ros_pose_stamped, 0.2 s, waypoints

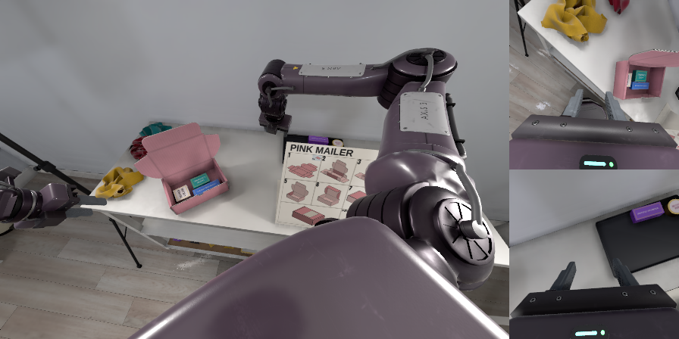R 536 -419 142, 27 -38 -88, -82 -58 0, 68. L 536 230 166, 22 -38 -90, -5 -93 38, 41. Base. Head -33 53. Camera 118 -40 612, 51 -33 -80, -54 -84 0
right_pose: {position: {x: 0.5365, y: -0.4194, z: 0.1424}, orientation: {x: 0.862, y: -0.446, z: 0.215, w: 0.111}}
right_gripper: {position: 0.0681}
left_pose: {position: {x: 0.5359, y: 0.2298, z: 0.1657}, orientation: {x: 0.975, y: -0.003, z: 0.113, w: 0.193}}
left_gripper: {position: 0.0405}
base: {forward: 0.0000, left: 0.0000, turn_left: 0.000}
head: {pan: -0.571, tilt: 0.918}

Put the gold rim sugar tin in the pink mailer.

right_pose: {position: {x: 0.5237, y: -0.4808, z: 0.1364}, orientation: {x: 0.816, y: -0.521, z: 0.211, w: 0.135}}
left_pose: {position: {x: 0.5360, y: 0.2298, z: 0.1656}, orientation: {x: 0.975, y: -0.003, z: 0.113, w: 0.193}}
base: {forward: 0.0001, left: 0.0000, turn_left: 0.000}
head: {pan: -0.569, tilt: 0.918}
